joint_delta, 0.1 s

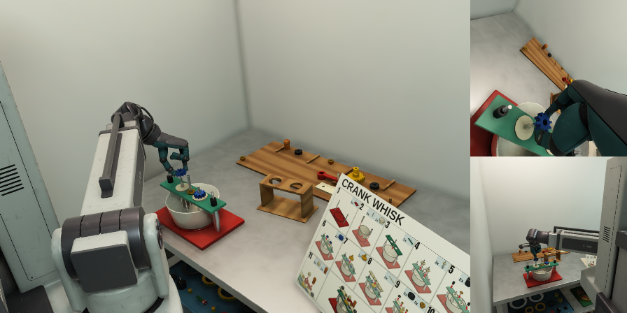R joints -65 94 32 -38 -86 60, 375 444 1030, 1 -20 -98, 100 3 0, 7, tips 16 27 122, 16 67 123, 7 33 70, -8 29 64, -17 31 56. Torso joints 696. Base. Camera -63 -720 1701, 42 78 -47, 84 -52 -11

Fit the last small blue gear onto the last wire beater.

R500493495502520484493t501512497i501488497m500500500r500500499l500500501 B500500500
